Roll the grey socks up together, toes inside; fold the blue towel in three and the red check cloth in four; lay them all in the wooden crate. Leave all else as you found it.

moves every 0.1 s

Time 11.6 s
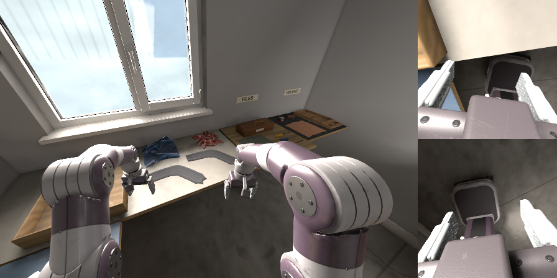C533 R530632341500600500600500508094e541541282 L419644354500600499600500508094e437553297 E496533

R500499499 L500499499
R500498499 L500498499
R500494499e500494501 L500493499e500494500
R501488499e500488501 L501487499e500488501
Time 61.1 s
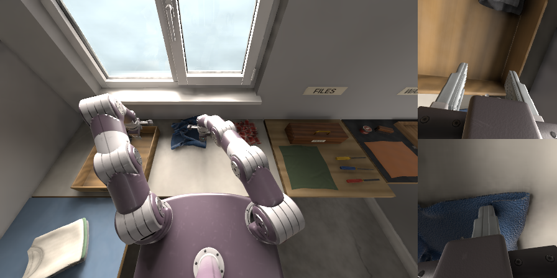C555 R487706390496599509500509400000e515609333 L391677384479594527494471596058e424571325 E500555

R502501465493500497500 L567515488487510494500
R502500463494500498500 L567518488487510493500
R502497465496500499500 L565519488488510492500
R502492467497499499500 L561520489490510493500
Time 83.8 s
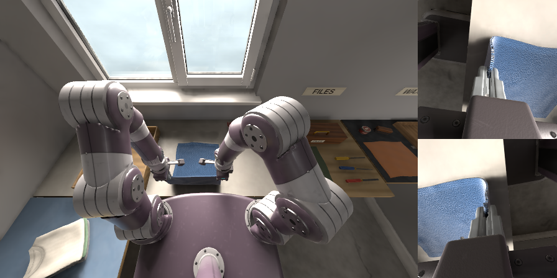C554 R513671313499600501500501400005e528548292 L448671312500600500500500600004e449545302 E500555

R505520514 L498520516
R505525522499500499500 L498525524
R505530528 L499529529
R505531529 L499531530
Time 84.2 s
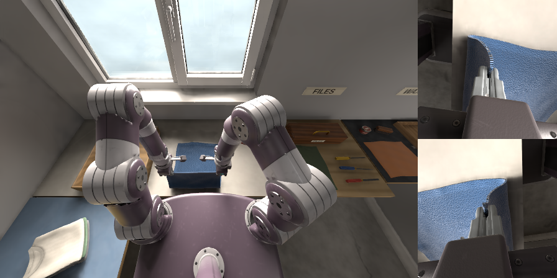C554 R513680322499600500500501400005e525556304 L448680322500600500500500600004e449554313 E500555

R505534526 L499534528
R505535522 L499535524
R505535518 L498535519
R505532514 L498532514
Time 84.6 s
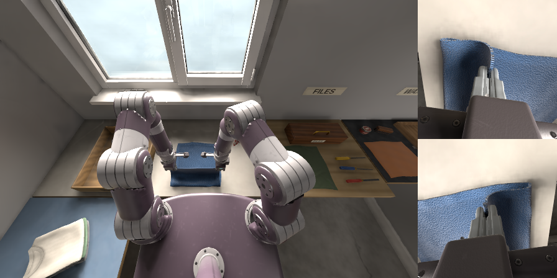C554 R513695333499600500500500400005e523570316 L448695334500600500500500600004e449568324 E500555

R505527509 L499527509
R505522504 L499522506
R504517501 L499517503
R504511500 L498511500
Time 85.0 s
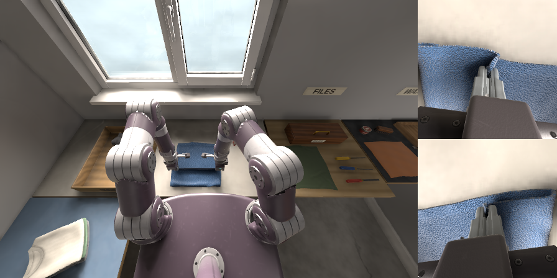C555 R513704337499600501500501400005e522579321 L448704338500600500500500600004e449578330 E500555

R504506498 L498505498
hold
hold
hold
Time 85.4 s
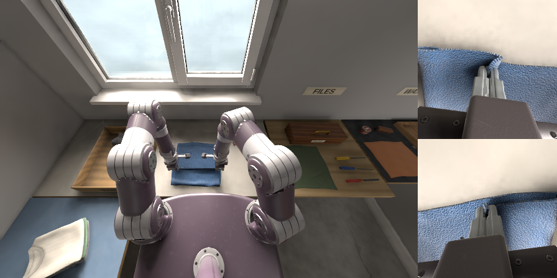C554 R513706338499600501500501400005e522581322 L448706338500600500500500600004e449579330 E500555

R505501496499500499539 L498501498499500500540
hold
hold
L500499498500500500500
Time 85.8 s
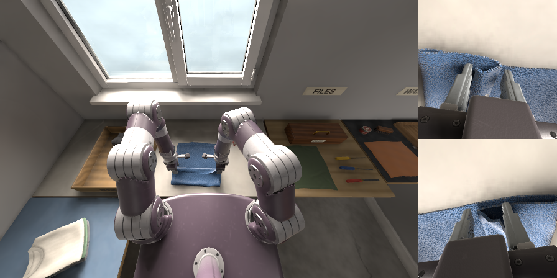C555 R514706337500600500500500400044e522581322 L448706338500600500500500600044e449579331 E500555

R500499498 L501499498
hold
R500499500 L500500500
R501500503 L500499503
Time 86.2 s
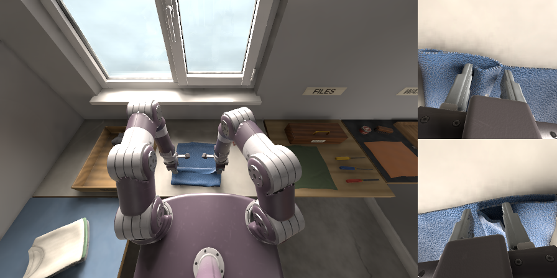C554 R514706338500600500500500400044e522581322 L448706338500600500500500600044e449579331 E500555

R501499506 L501498506
R500497510 L501497510
R501492512 L501492513
R501486513 L501485513
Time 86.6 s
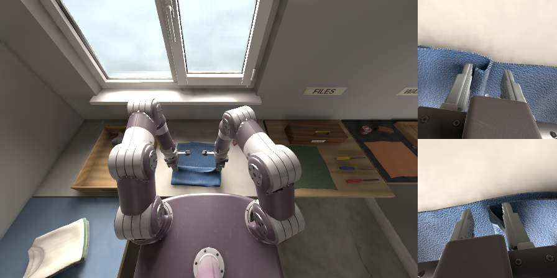C555 R514704342500600500500500400044e523580322 L448704343500600500500500600044e449578331 E500555

R500479516 L501479516
R500474519 L501474519
R500474526 L501474527
R500478535 L501477537
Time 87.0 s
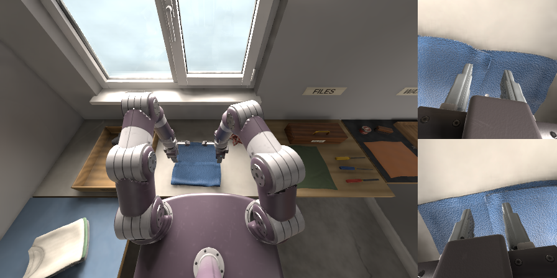C554 R514693353500600500500500400044e525574323 L448693354500600500500500600044e450571329 E500555

R499485544 L501485545
R499493552 L501494553
R499500552 L501501553
R499504546 L501504547
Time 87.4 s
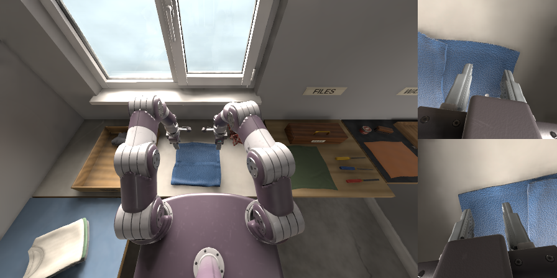C555 R513691374500600499500499400044e527580329 L448692375500600499500501600044e450577333 E500555

R499505534 L501504535
R500504523 L501504523
R500502512 L500503512
R500500504 L500500504
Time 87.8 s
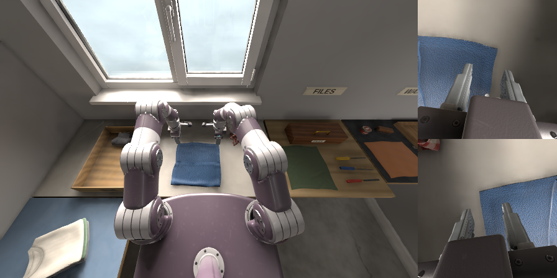C555 R512693383500600499500499400044e528589333 L448693384500600499500501600044e450585337 E500555

L500499500
hold
hold
hold
R500507498 L500506497
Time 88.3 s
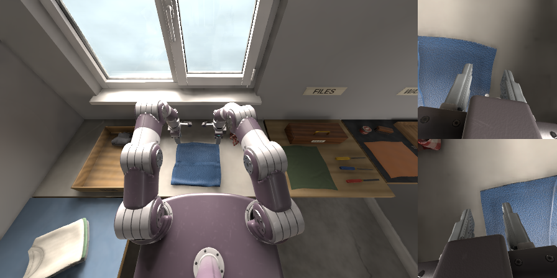C555 R512693383500600500500500400044e528589333 L448693384500600500500500600044e450585337 E500555

R500515497 L500514496
R499525496 L500525495
R499531497 L501532495
R500530497 L501530496
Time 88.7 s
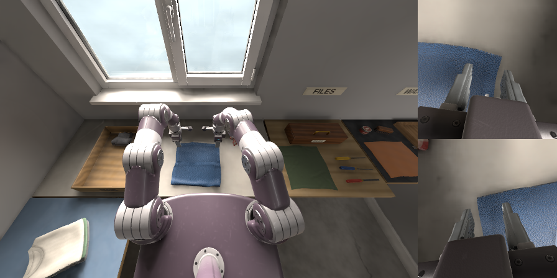C555 R512703382500600500500500400044e527597335 L448703383500600500500500600044e450592339 E500555

R500522498 L500522497
R500513498 L500513498
R500506499 L500506498
R500503499 L500505498
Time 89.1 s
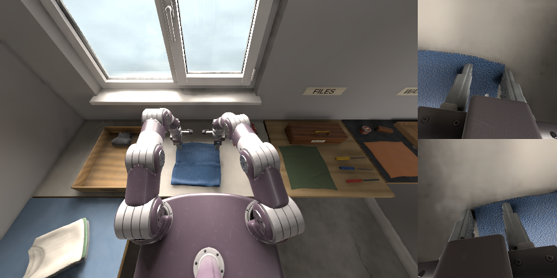C554 R512710382500600500500500400044e526602336 L447709383500600500500500600044e450597340 E500555

hold
hold
R500503499500500500490 L501504498500500500490
R500503499500500500490 L501503498500500500490
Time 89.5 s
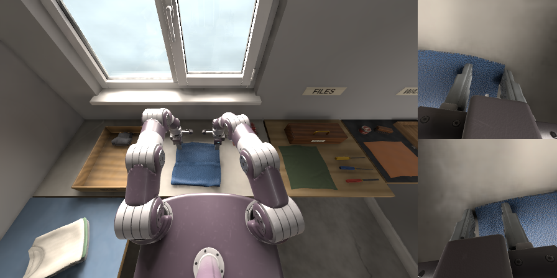C554 R512710383500600500500500400034e526603337 L447709383500600500500500600039e450598341 E500555

R501503500501500500490 L500503499500500500490
R501503500501500500490 L500503499500500500490
R500503500501500500490 L500503499500500500490
R500503500500500500490 L500502499500500500490
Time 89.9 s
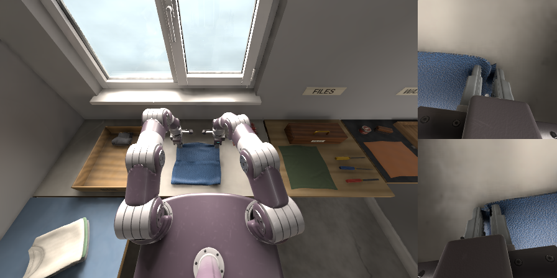C554 R512710383500600500501500400015e526602337 L448709383500600500500500600019e450598341 E500555

R500502500500500500493 L500502499500500500490
R500501499501500500493 L500501499500500500493
R501499499 L500499499501500500495
R501496498 L500496499
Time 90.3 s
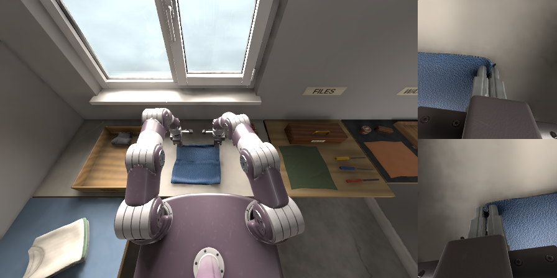C554 R512710382500600500501500400007e526602336 L448709383500600500500500600005e450597340 E500555

R501491498 L500490499500500500500
R500487498 L500487499
R500490499500500500495 L501490498
L501495499500500500490
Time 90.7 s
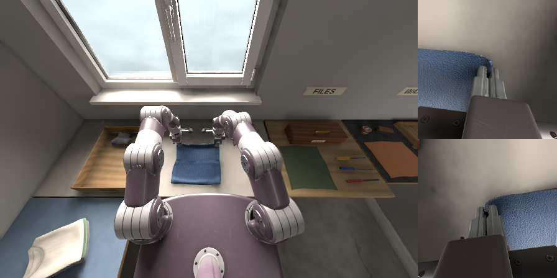C555 R512706382500600500501500400005e527598335 L448705382500600500500500600005e450593339 E500555

hold
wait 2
L500499499
hold
hold
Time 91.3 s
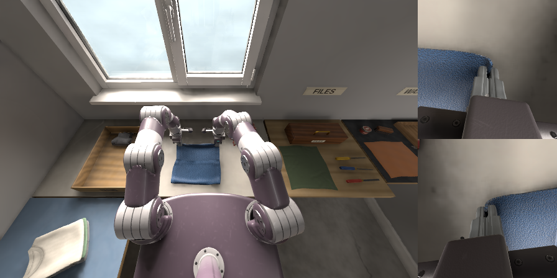C555 R512706382500600500501500400004e527598335 L448705382500600500500500600004e450593339 E500555

hold
R500494495 L500494495
R500488490 L500488490
R500480482 L500480482
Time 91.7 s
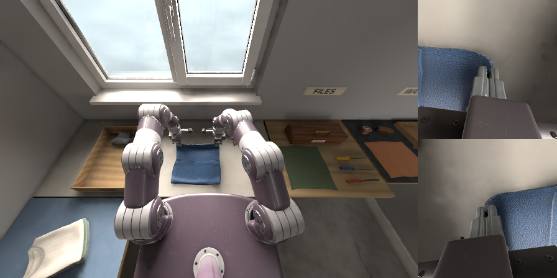C555 R512703379500600500501500400004e526595334 L448702379500600500500500600004e450590338 E500555

R500474474 L500474474
R500471469 L500472469
R500473464 L499473464
R499478460 L499477461
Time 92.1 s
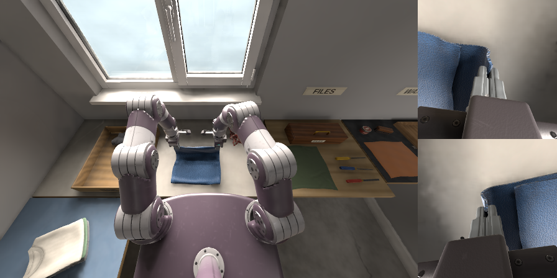C555 R512692366499600501501501400004e526580327 L447691366500600501500499600004e450575332 E500555

R499483457 L499483458
R499490456 L499491456
R499497455 L499497455
R499505456 L500505456
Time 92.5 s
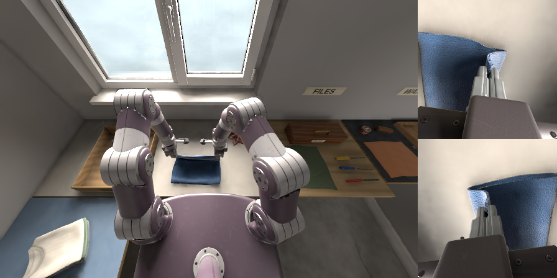C554 R512688347500600501500501400004e525569319 L447688348500600500500500600004e449566325 E500555

R500512457 L500511456
R500516460 L499515460
R499518464 L499518465
R499518471 L499519471
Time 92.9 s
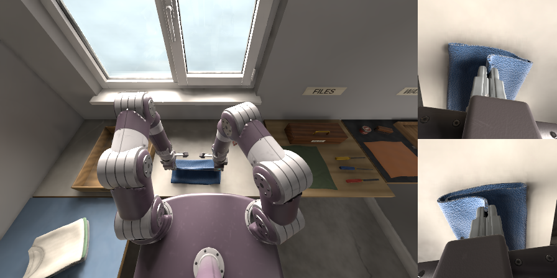C554 R511696331500600500501500400004e521570315 L447695332500600500500500600004e448568324 E500555

R500518477 L500517477e498516509
R500516481e493513498 L500516480e498516510
R500514484 L500515483
R500511488e498511494 L500510488e499509504
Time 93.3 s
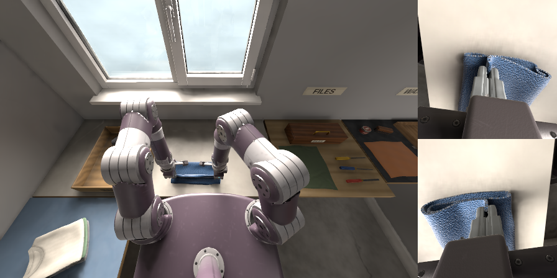C554 R511703323500600500500500400004e518576314 L447702325500600500500500600004e447575327 E500555

R501506492 L500505492
R501502496 L500502496
hold
hold
L501500499
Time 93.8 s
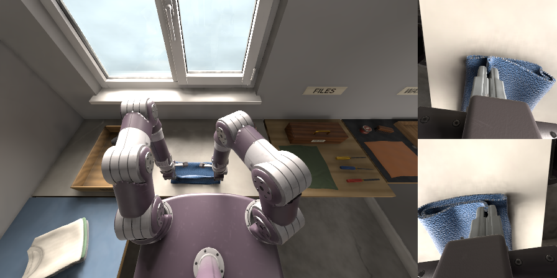C554 R511703322500600500500500400004e518577313 L447702324500600500500500600004e447576328 E500555

R500500499500500500540 L501500499500500501540
L500499499500500501540
R501499499 L500499499500500500529
hold
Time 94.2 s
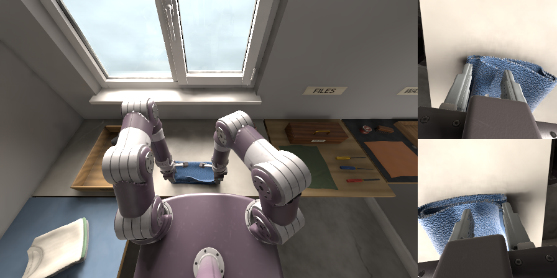C554 R511703322500600500500500400044e518577313 L447702324500600500500500600052e447576328 E500555

hold
hold
hold
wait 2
R500500496 L501499497
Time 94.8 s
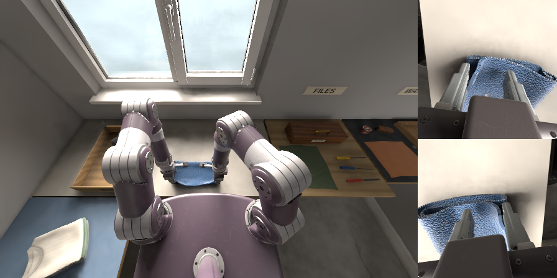C554 R511703322500600500500500400044e518577313 L447702323500600499500501600052e447576328 E500555

R500499493 L501499494
R500496489e498496493 L500497490
R501491486e499492490 L500493487
R502483486 L500487485
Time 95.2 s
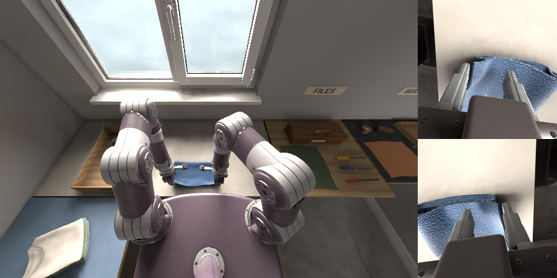C554 R512701317500600500500500400044e517576310 L447701319500600500500500600052e447575327 E500555

R504476491 L500481486500502500500
R512473502500499500500 L501476491500506500500
R522472514 L501475497500511500500
R532478526500498499500 L501481503500517500500
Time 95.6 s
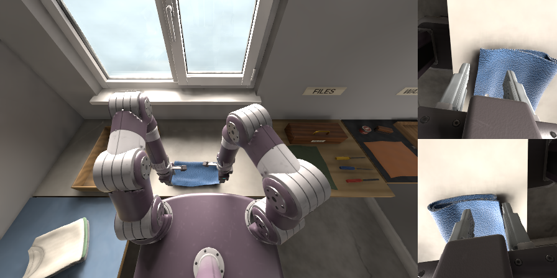C554 R518690321499600500502500400044e524565307 L447692317500600500512500599052e447566322 E500555

R540485536500497499500 L501487507500523500500
R545490543499496499500 L500494509500528501500
R549492546500496500500 L500498511500532501500
R551495547500497500500 L501500511500534500500
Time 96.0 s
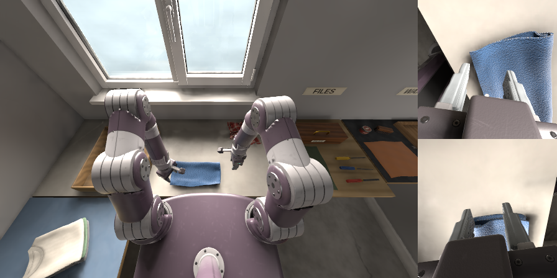C554 R537686339499600500507500400044e539563314 L447689321500600500553500585052e448562320 E500555

R552497548501496499500 L501500511500535500500
R552500548501496498500 L500501511500534500500
R552501548501496498500 L500502511500534500500
R552504549501496499500 L500503511500534501500
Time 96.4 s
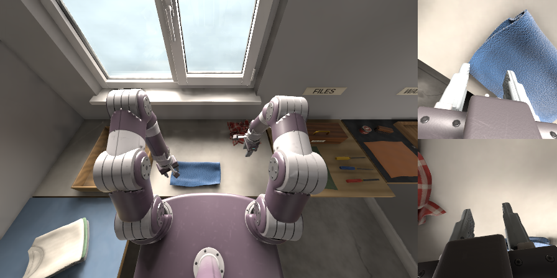C554 R558686360499600500513500401044e553569322 L447690326500600500588500548052e447563321 E500555

R552506548501496499500 L500503511500533501500
R552508548500497499500 L500503510500530500500
R551509547501497499500 L500503508500525500500
R545510541501497499500 L500502505500518500500e500503507
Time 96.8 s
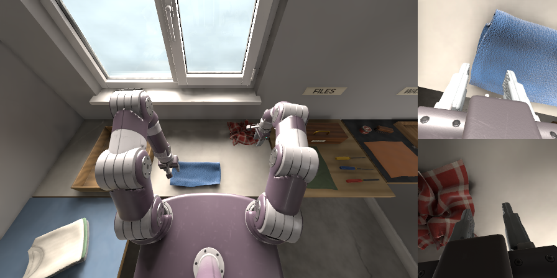C555 R579690380499600499518499402044e565583330 L447692330500600500600500508052e448565322 E500555

R538509535501497499500 L500501503500512500500e500501506
R528507526501497499500
R519505516
R510501508 L499498499501500500500
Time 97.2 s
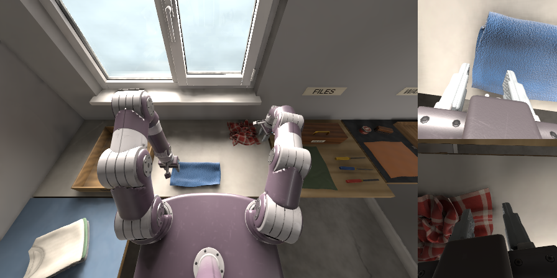C555 R589693391500600499521499402044e571598335 L447693331500600500600500500052e447566323 E500555

L499499499
R500499500
Re501492505
Re501492505
Re503489507
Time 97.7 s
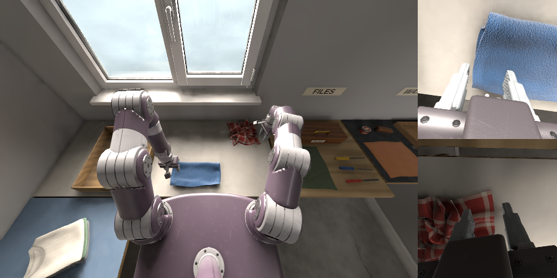C555 R590694391500600500521500402044e572599335 L447693331500600500600500500052e447566323 E500555

Re502489508 Le500500500
R499499499 L499500499
Re501492505
Re501492505
Re502489508 L499499499e500500500
Re500503500 Le500500502
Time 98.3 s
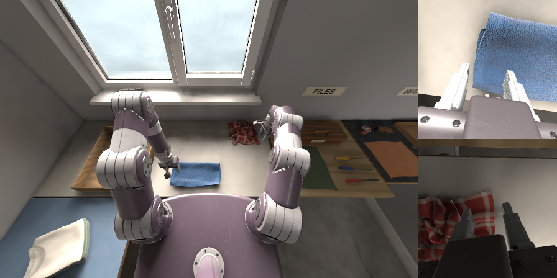C555 R589694391500600500521500402044e572599335 L446693331500600500600500500052e447566323 E500555

hold
hold
L498506500500500498500
L497515501500500496500
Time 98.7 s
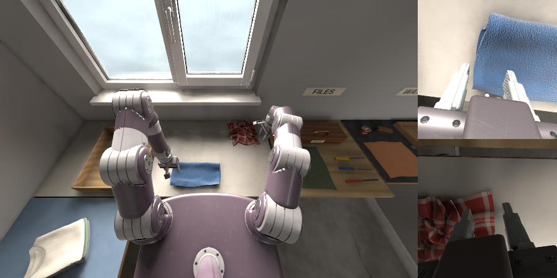C554 R589694391500600500521500402044e571600336 L446695331502600500600498500052e446568326 E500555

L497526501500500493500
L497532501500500493500
L498529500500500495500
L500522499
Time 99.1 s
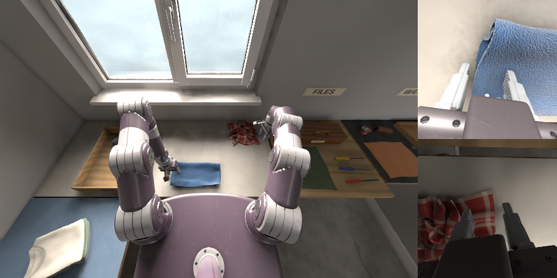C555 R590694391500600500521500402044e572600335 L445708331510599499599490500052e440580333 E500555

L501514499501500499500
L501507499
L501504499
hold
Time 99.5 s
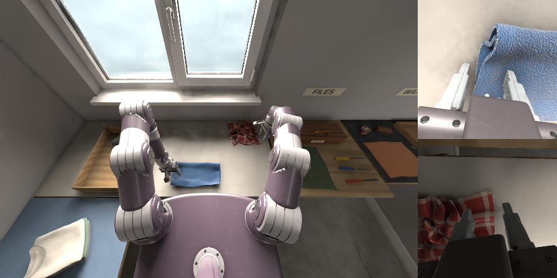C554 R589694391500600500521500402044e572600336 L445710332511599500599489500051e439584335 E500555

hold
L500504499500500501460
L500504499500500501460
L500504499499500501460
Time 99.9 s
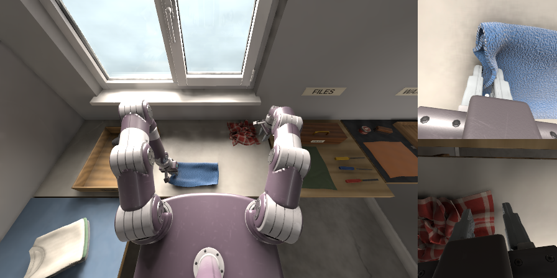C554 R589694392500600500521500402044e571600336 L445710332512599501599488500014e438584335 E500555

L498505500499500502491
L497506500499500502494
L497506500500500501494
L498506500500500501494
